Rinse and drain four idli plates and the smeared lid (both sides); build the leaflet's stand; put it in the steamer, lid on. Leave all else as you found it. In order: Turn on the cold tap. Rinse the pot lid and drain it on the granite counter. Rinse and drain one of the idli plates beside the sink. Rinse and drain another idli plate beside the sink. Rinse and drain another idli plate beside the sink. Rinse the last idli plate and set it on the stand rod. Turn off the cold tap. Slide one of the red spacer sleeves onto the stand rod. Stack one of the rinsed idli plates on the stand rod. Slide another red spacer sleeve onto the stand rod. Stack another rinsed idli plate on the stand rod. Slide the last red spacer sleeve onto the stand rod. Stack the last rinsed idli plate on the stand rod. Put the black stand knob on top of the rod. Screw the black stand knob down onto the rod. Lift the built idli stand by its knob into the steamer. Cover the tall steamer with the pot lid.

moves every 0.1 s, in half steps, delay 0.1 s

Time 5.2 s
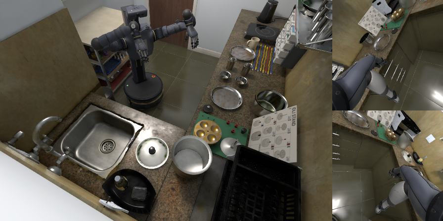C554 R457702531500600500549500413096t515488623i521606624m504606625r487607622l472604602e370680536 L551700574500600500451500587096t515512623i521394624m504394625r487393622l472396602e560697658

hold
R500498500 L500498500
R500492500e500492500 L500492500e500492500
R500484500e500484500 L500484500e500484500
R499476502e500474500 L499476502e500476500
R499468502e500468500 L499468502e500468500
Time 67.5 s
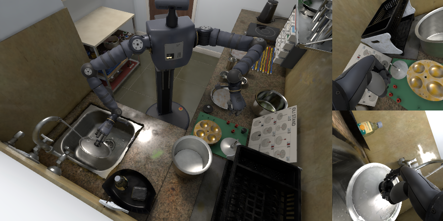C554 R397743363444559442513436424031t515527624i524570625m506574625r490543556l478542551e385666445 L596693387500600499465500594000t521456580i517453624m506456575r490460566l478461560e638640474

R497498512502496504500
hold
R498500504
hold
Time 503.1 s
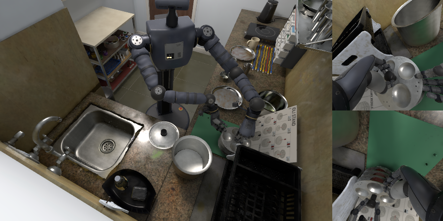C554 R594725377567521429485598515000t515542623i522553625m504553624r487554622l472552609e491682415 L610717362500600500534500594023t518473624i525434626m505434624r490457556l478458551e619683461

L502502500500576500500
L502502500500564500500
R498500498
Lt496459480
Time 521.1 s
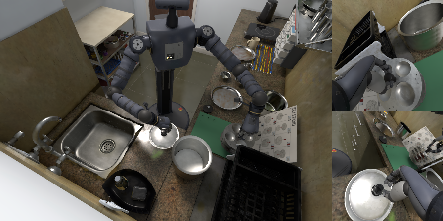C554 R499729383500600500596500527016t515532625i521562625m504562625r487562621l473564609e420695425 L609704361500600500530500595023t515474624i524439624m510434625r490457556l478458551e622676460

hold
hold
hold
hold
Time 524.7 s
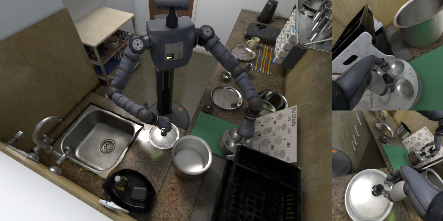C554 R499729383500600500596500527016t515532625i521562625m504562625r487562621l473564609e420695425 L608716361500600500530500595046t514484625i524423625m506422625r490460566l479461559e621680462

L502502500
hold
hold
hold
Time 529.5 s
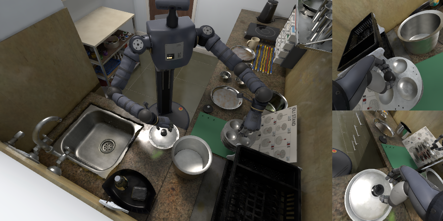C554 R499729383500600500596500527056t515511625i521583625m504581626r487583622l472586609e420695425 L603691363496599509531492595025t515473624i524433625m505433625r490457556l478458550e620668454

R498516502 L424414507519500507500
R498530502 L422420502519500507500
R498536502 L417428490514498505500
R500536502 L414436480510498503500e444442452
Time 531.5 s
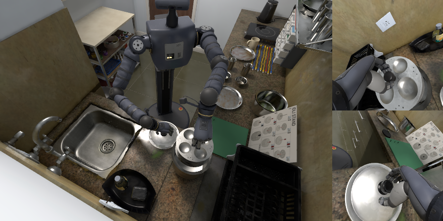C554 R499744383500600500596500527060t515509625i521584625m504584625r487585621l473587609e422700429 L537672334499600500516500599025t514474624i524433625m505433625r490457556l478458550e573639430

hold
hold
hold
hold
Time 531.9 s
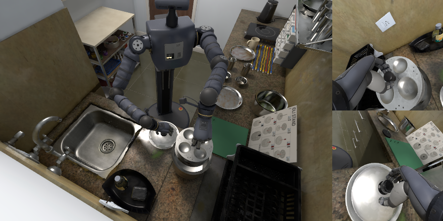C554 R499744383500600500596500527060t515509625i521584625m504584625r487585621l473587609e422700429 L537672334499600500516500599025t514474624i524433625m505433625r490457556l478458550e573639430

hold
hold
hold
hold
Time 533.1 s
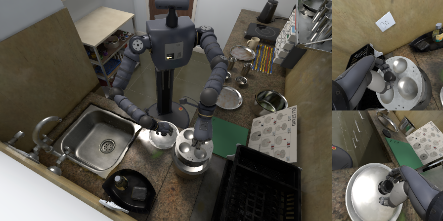C554 R499744383500600500596500527053t515513625i521580625m504581626r487581622l473583609e422700429 L538674334499600500517500599025t514474624i524433625m505433625r490457556l478458550e573640430

Rt500504500i500495500m500495500r500495500l500495500 L506510500e504498500
Rt500504500i500495500m500495500r500495500l500495500 Le504498502
Rt500504500i500495500m500495500r500495500l500495500 L500496502
Rt500504500i500495500m500495500r500495500l500495500
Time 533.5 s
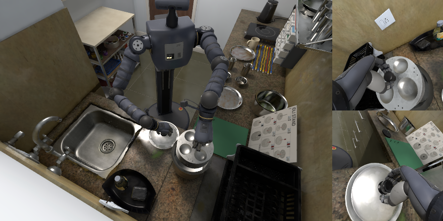C554 R499744383500600500596500527042t515518625i521575625m504575625r487575622l473577609e422700429 L538676333500600500516500599025t514474624i524434625m507433625r490457556l478458550e574640430

Rt500504500i500495500m500495500r500495500l500495500
Rt500505500i500501500m500494500r500495500l500495500
R498496502t500505500i500502500m500494500r500495500l500495500
R498478502t500505499i500497500m500498499r500495500l500495500 L500492504t504471489
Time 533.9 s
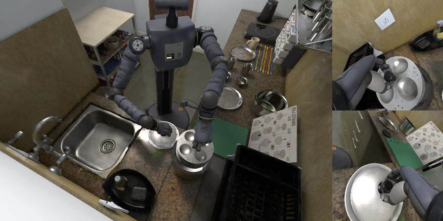C554 R499743383500600500596500527036t515521625i521574625m503570626r487569622l473571609e421700429 L538676333499600500517500599025t514474624i524434625m507433625r490457556l478458550e573640430

R500460502t501516496i500490498m501496498
R500450502t502527492i499484497m501493497
R500448502t503529490i499483495m501493497
R500448502i499481495m500491497r500498500l500498500
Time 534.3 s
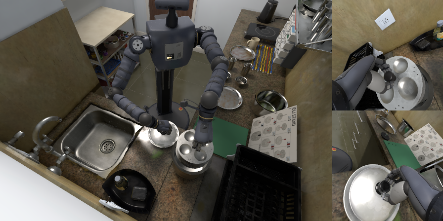C554 R499735383500600500596500527031t515525624i521572626m504569625r487566622l473568609e420697427 L538676333500600500516500599025t515474624i524433625m507433625r490457556l478458550e574640430

R500454504t503527491m500490497
R500470502i499480495
R498488502
hold
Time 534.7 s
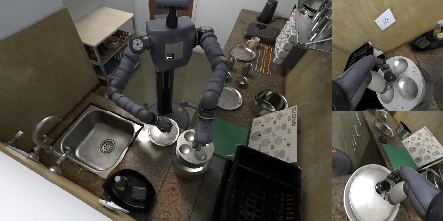C554 R499728383500600500596500527030t515525624i521572626m503568625r487564622l473566609e420695426 L538676333500600500516500599025t515474624i524433625m507433625r490457556l478458550e574640430

hold
Lt505471490i497516494m499514494
hold
R502498504 L500492504
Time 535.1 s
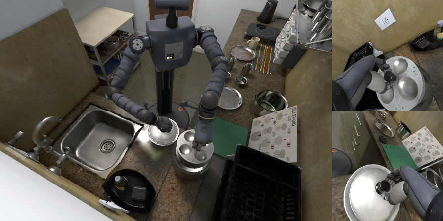C554 R498729383500600500596500527030t515525624i521572626m503568625r487564622l473566609e420695426 L538676333500600500516500599025t516474625i524433625m507433625r490457556l478458550e574640430

L502492504
hold
hold
hold
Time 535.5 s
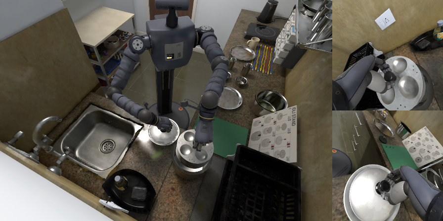C554 R499729383500600500596500527030t515525624i521572626m503568625r487564622l473566609e420695426 L539676333500600500516500599025t517474625i524433625m506434625r490457556l478458550e574640430

hold
Lt502471490
hold
hold
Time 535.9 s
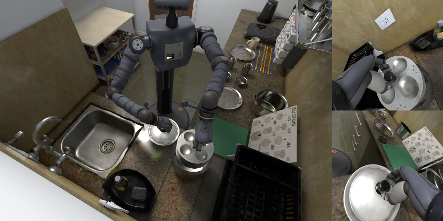C554 R499729383500600500596500527030t515525624i521572626m503568625r487564622l473566609e420695426 L539676333500600500516500599025t516474625i523433625m506434625r490457556l478458550e574640430

L498506504
L498518504e508502501
L500526504e510504501
L500524502e506508502
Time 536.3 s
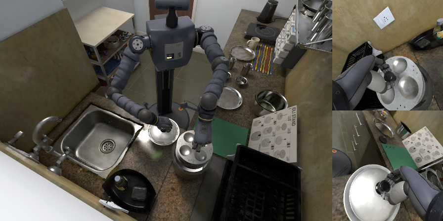C554 R499729383500600500596500527030t515525624i521572626m503568625r487564622l473566609e420695426 L539680333500600500517500599025t516474625i523433625m506434625r490457556l478458550e575641430

L498526504e504514500
L498524504
L498512504
L500498502
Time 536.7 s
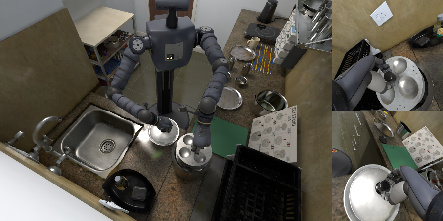C554 R499729383500600500596500527030t515525624i521572626m503568625r487564622l473566609e420696425 L538687333500600501517500599025t516474625i523433625m506434625r490457556l478458550e576645430

Lt501471490m500513495
hold
hold
hold
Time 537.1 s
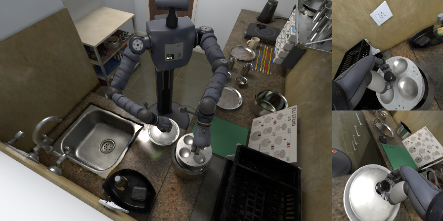C554 R499729383500600500596500527030t515525624i521572626m503568625r487564622l473566609e420696425 L539687333500600500516500599026t515474625i523434625m507433625r490457556l478458550e576644430

hold
L498516504
L498540504
L500554504
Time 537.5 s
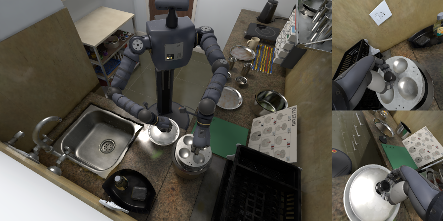C554 R499729383500600500596500527030t515525624i521572626m503568625r487564622l473566609e420696425 L538691333500600500517500599026t515474625i523434625m507433625r490457556l478458550e576647430

L502550502
L500550502
L498548502
L498548504
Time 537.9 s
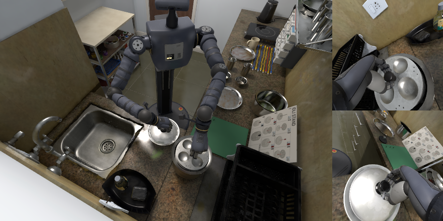C554 R499729383500600500596500527030t515525624i521572626m503568625r487564622l473566609e420696425 L538704333500600500516500599026t515474625i523434625m507433625r490457556l478458550e576654430

L498548504
L498542502t504470489
L498532502
L500520502
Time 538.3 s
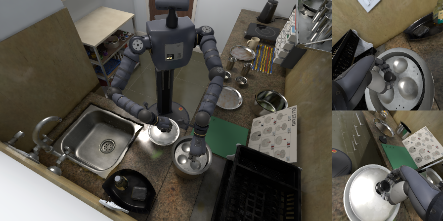C554 R499729383500600500596500527030t515525624i521572626m503568625r487564622l473566609e420696425 L538714333499600500517500599026t515474625i524434625m507433625r490457556l478458550e574659431

L500512504e496502498
L500508502e494500500
L500508502e494500498
hold
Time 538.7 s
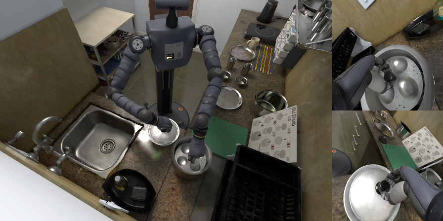C554 R499729383500600500596500527030t515525624i521572626m503568625r487564622l473566609e420695426 L538718333499600500516500599026t515474625i524434625m507433625r490457556l478458550e573660431

L500496502
hold
hold
hold
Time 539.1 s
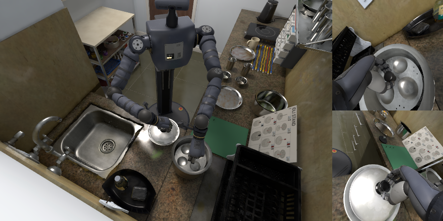C554 R499729383500600500596500527030t515525624i521572626m503568625r487564622l473566609e420695426 L538719333500600500516500599026t515474625i524434625m507433625r490457556l478458550e573660431

Rt502526491i499479494m501492497
L500496502
hold
hold
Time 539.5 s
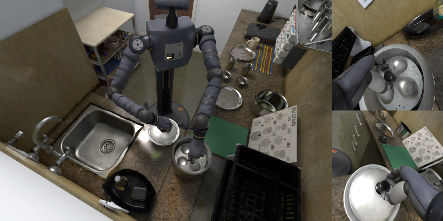C554 R499729383500600500596500527030t515525624i522572626m503568625r487564622l473566609e420695426 L538719333500600500516500599026t515474625i524434625m507433625r490457556l478458550e572661431

L500500502t502478493i498512497m499510496
Lt501492498i499504499m500504499
Lt500501500i500499500m500499500
Lt500502500i500498500m500498500
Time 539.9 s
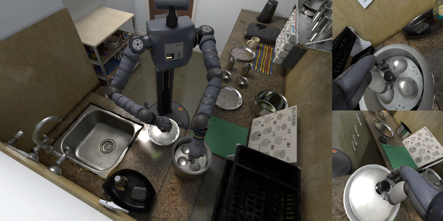C554 R499729383500600500596500527030t515525624i522572626m503568625r487564622l473566609e420695426 L538719333500600500517500599028t515475625i524432625m507432626r490457556l478458550e572661431

L500500502500500498500t500503500i500497500m500497500
Lt500504500i500496500m500496500
L500500502500500500500t500509500i500491500m500491500r500502504l501502502
Lt500507500i500493500m500493500l500502505
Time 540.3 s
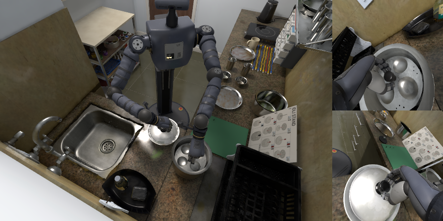C554 R499729383500600500596500527030t515525624i522572626m503568625r487564622l473566609e420695426 L538719333500600500517500599038t515480625i524427625m507427626r490457556l478459551e572661431

R502498500 L500500500t500504500i500496500r500502507l500501504
Lr500500504l500501506
Lt500499500r500500502
Lr500500502l501501504
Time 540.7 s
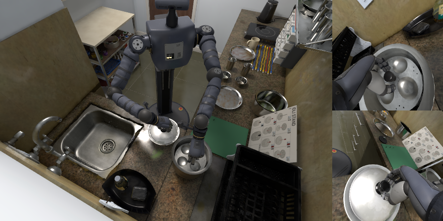C554 R499729383500600500596500527030t515525624i522572626m503568625r487564622l473566609e420695425 L538719333500600500516500599046t515484625i524423625m507423626r490459563l478461558e572661431

L500494502r500500502
L500464502
L502432500r500500502
L504414504
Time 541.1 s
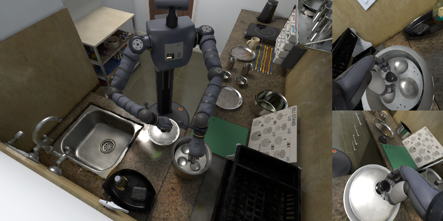C554 R499729383500600500596500527030t515525624i522572626m503568625r487564622l473566609e420695425 L538712333500600500516500599045t515483625i524423625m507423626r490459565l479461559e574657431

L509416511502498500500r500501501
L526424528506492500500r500501501
L543434547510488501500
Rt503526492m501492498 L558444560510488501500e590464522
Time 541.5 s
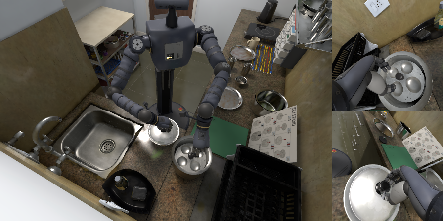C554 R499729383500600500596500527030t515525624i522572626m503568625r487564622l473566609e420695425 L543695339500600503512497599045t515483625i524423625m507423626r490460566l479461560e585649432

L565452568510490499500e590466530
L567460573508492499500e591476536
L566468576504492500500e591484544
L566474576502494500500e590488552
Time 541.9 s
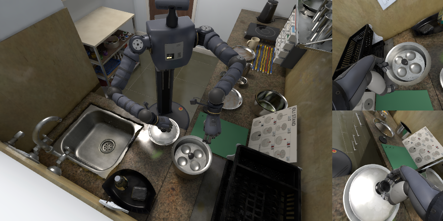C554 R499729383500600500596500527030t515525624i522572626m504568626r487564622l473566609e420696425 L557687354500600508505492600045t515483625i524423625m507423626r490460566l479461560e605644440

L568476577502494500500e584490556
L566482582500494502500e583494564
L564484582498494502500
L564486582496492502500
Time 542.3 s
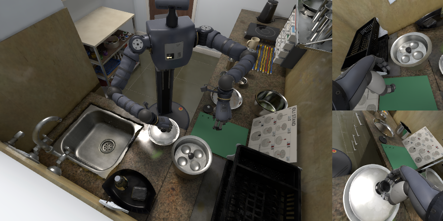C554 R499729383500600500596500527030t515525624i522572626m504568626r487564622l473566609e420696425 L571682370499600506500494600045t515483625i524423625m507423626r490460566l479461560e623643453

L564484582496492500500
L566488584496492498500
L566488584496492498500
L564490582496492498500e551494593
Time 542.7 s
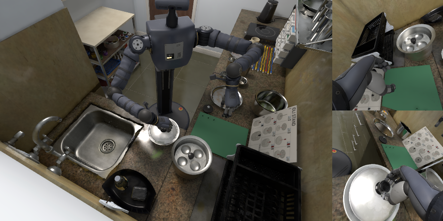C554 R499728383500600500596500527030t515525624i522572626m504568626r487564622l473566609e420696425 L585679388499600502494498600045t515483625i524423625m507423626r490460566l479461560e637643471

L560490576496494498500
Rt504527491 L537492547498496500500
L513498517500498500500
hold
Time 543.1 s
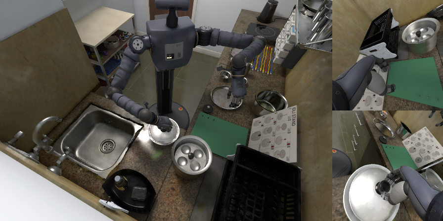C554 R499728384500600500596500527030t515525624i522572626m504568625r487564622l473566609e420696425 L593678398500600499490501600045t515483625i524423625m507423626r490460566l479461560e643643484

hold
hold
hold
R492454499500504498500
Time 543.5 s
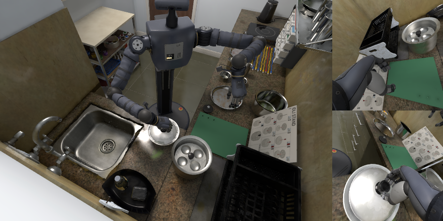C554 R499728383500600500596500527030t516525624i522572626m504568625r487564622l473566609e420696425 L593678398500600500490500600045t515483625i524423625m507423626r490460566l479461560e642643484

R483412493502508498500
R481392487502510498500
R485396483502512498500
R496398474502514498500
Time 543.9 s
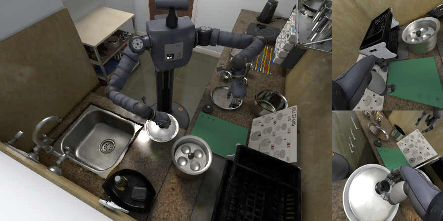C554 R496708381502600501598498520030t516525624i522572626m504568625r487564622l473566609e418689421 L593678398500600500490500600045t515483625i524423625m507423626r490460566l479461560e642643484

R509404463502514500500
R527418450502516502500
R544432439500518502500
R557448432498520502500
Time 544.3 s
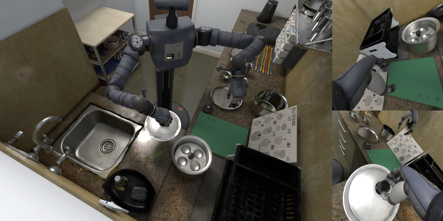C554 R501691370502600502600498508030t516525624i522572626m504568625r487564622l473566609e427680412 L593678398500600500490500600045t515483625i524423625m507423626r490460566l479461560e642643484

R565460429496522502500
R571472427496522504500
R573480427496520504500
R577488426496522502500
